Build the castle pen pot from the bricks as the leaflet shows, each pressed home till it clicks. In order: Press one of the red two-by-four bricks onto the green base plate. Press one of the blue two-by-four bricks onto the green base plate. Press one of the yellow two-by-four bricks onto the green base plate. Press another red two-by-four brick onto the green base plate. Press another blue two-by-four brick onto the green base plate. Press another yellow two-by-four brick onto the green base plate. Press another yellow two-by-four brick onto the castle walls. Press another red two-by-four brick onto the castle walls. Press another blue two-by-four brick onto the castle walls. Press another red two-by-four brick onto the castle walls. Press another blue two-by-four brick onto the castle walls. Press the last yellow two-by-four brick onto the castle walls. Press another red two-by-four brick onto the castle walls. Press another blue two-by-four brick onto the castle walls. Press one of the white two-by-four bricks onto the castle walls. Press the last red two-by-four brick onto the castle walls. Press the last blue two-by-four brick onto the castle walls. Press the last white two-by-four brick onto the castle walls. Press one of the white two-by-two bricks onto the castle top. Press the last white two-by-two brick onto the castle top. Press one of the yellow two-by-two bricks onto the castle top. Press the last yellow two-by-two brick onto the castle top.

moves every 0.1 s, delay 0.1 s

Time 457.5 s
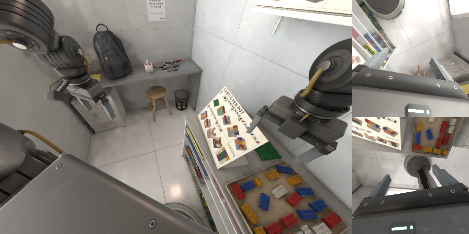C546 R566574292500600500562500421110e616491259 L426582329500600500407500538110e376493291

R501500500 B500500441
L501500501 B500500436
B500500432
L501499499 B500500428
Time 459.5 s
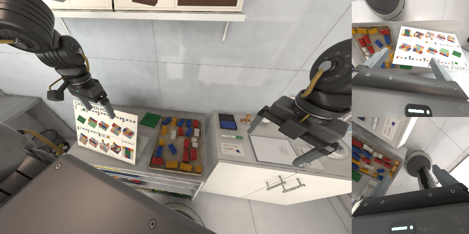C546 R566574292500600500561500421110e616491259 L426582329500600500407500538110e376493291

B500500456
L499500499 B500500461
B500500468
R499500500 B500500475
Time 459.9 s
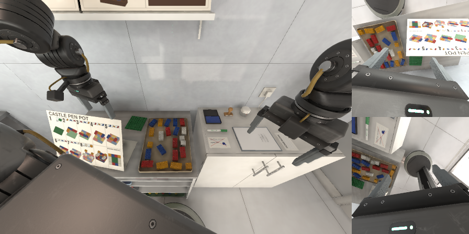C546 R566574292500600500561500421110e616491258 L426582329500600500407500538110e377493292

B500500482
R499500501 L499500500 B500500489
hold
hold
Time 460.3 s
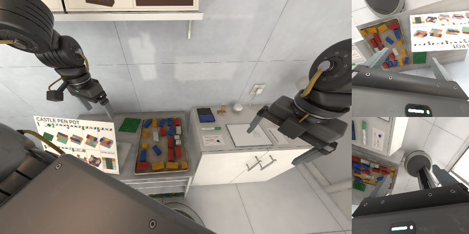C546 R566574292500600500561500421110e617491257 L426582329500600500407500538110e377493293

L500500500500500500464 B500500500
L501499499500501500500
L503496497500503500500
L511486491500511500500
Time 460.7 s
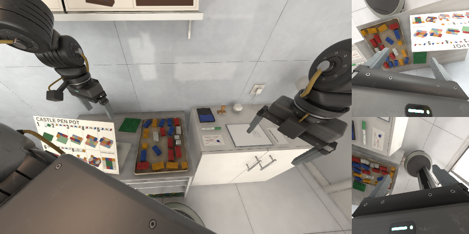C546 R566574292500600500561500421110e617491257 L426581329500600500408500539100e378493293

L520475485500520500500
L525468480500525500500
L527465478500527500500
L527466478500527500500e512484486
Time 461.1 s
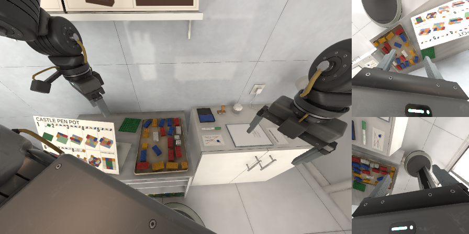C546 R566574292500600500561500421110e617491257 L435570322500600500423500564074e382486288

L525469480500526500500e508490492
L519475485499521500500e507493494
L514482490499515499500e505496497
L508491494e501499500
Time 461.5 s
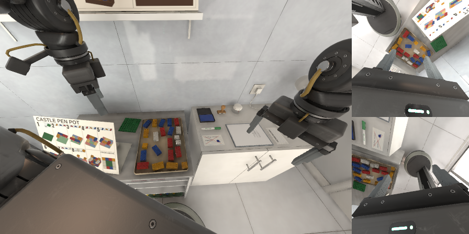C546 R566574292500600500561500421110e617491257 L445558315499600500450499586074e387480283

L503497498500502500500e500500502
Le500501502
hold
hold
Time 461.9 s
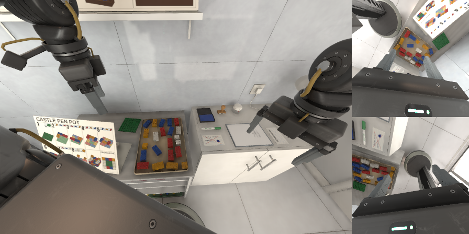C546 R566574292500600500561500421110e617491257 L446557314500600500453500588074e387480283

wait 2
L499500500500500499500
L498501502500498497500
L496502505500496495500e489508498
L493503508500494493500e484512496
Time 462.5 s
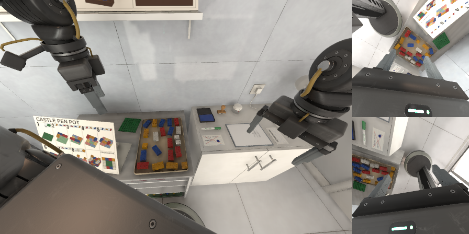C546 R566574292500600500561500421110e617491257 L446557314502600500452501588074e385482283

L491505510500493491500e478518497
L491508512499492489500e474525498
L490511514499491487500e471531499
L490514516499490485500e468539500
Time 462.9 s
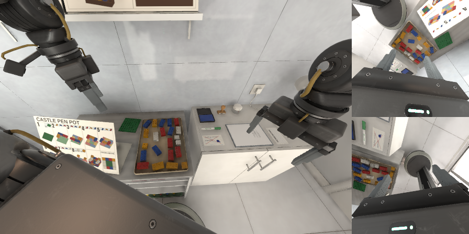C546 R566574292500600500561500421110e617491257 L442559319515599500444508582074e376489282

L491518517498490484500e468544502
L494523517496490484500e471549506
L499527517495491484500e474553510
L505531518494492483500e478558514
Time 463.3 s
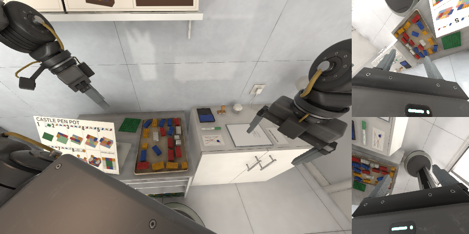C546 R566574292500600500561500421110e617491257 L439567326538593501436525573074e363508283

L511534516494493484500e485560518
L518538514493495486500e491562524
L526539512492498487500e500561530
L533538509492500489500e508555533
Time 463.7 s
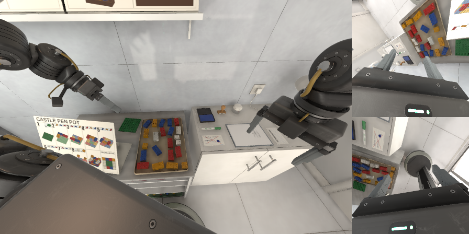C546 R566574292500600500561500421110e617491257 L443582333559580497438548563074e356535291

L540538505492502491500e515553535
L544536501493504494500e521545538
L547533497494505495500e526540538
L546529494495506497500e529532536
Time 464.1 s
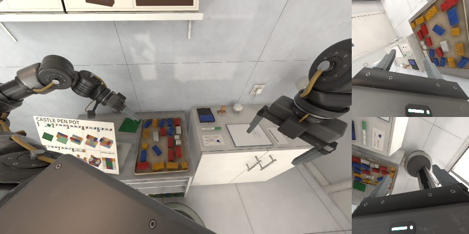C546 R566574292500600500561500421110e617491257 L459598336570570486448563558074e361558307

L543527491495507499500e532526535
L540523490497508501500e534519534
L536521488499508502500e533513530
L531518489500507502500e530509525
